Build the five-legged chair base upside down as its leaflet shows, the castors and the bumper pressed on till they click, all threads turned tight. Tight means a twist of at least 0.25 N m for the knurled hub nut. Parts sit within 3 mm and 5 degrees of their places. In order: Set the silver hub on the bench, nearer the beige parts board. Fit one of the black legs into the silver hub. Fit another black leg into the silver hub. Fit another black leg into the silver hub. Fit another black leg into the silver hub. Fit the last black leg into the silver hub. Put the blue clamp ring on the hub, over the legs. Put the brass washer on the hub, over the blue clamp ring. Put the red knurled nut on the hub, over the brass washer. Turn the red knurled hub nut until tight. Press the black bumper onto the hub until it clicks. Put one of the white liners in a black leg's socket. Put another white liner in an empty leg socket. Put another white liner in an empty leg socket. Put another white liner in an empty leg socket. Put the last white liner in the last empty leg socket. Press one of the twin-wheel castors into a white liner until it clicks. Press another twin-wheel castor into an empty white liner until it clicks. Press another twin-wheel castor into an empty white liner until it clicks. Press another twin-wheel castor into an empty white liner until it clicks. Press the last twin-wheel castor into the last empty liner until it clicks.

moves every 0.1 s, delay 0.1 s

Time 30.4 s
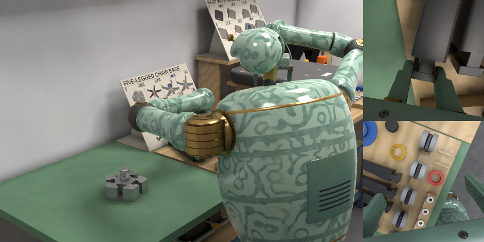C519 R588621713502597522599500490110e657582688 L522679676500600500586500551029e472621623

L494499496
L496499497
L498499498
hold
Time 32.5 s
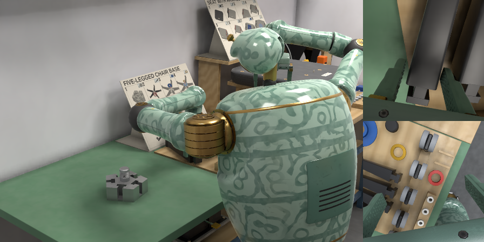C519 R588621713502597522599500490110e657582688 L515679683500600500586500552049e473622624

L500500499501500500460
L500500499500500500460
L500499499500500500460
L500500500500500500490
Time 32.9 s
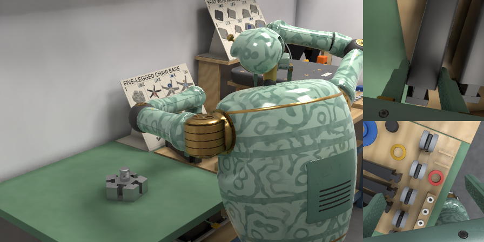C519 R588621713502597522599500490110e657582688 L515679683500600500586500552039e473622624

L500499500500500500490
L500490499500500500490
L499477498
L488468491
L473466480500501500500
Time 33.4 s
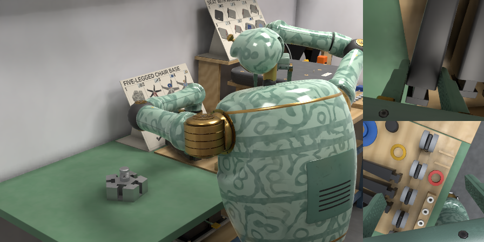C519 R588621713502597522599500490110e657582688 L514673683500600500586500551039e470617622

L459475471
L451487466500502500500
L448495464
L448498464499502500500
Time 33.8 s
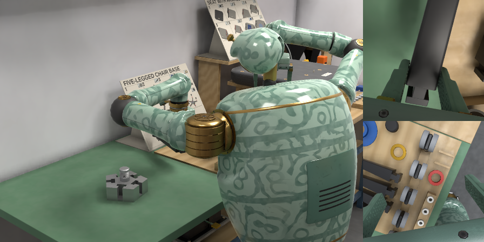C519 R588621713502597522599500490110e657582688 L496665671500600501587500550039e455613607

L448499464
L448500464500502500500
L447500463
L448500464500502500500
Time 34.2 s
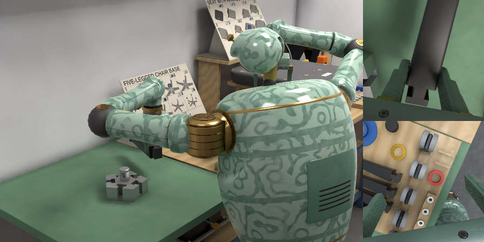C519 R588621713502597522599500490110e657582688 L474665656501600501588499547039e444615586

L451500466
L455502469500501501500
L465504476500501501500
L477506484
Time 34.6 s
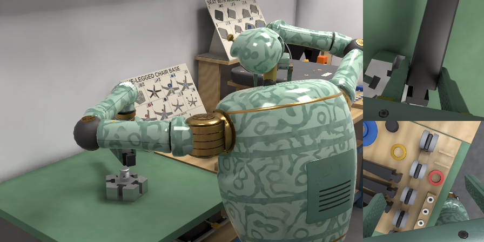C519 R588621713502597522599500490110e657582688 L454666642501600500589499545039e440617570

L489505492
hold
L500499499
hold
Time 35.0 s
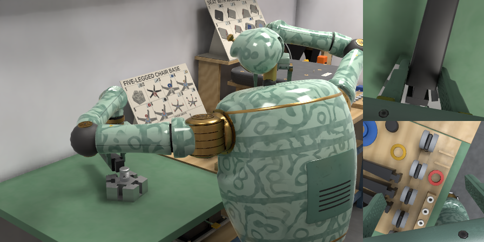C519 R588621713502597522599500490110e657582688 L449667639500600500589500545039e440618567

hold
L501499500501500501500
L501500499502499501500
L501502499
L500504499
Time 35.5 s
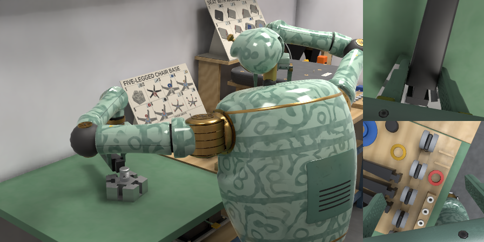C519 R588621713502597522599500490110e657582688 L450668639500600501589500546039e440618566

L501504500501500500500
L501503499
L501503498
L501503498
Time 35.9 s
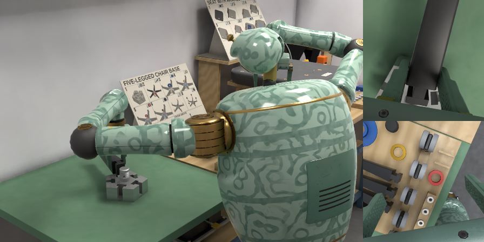C519 R588621713502597522599500490110e657582688 L450670639500600502589499546039e440620566

L501503499
L501503500
L500502500
L500501500
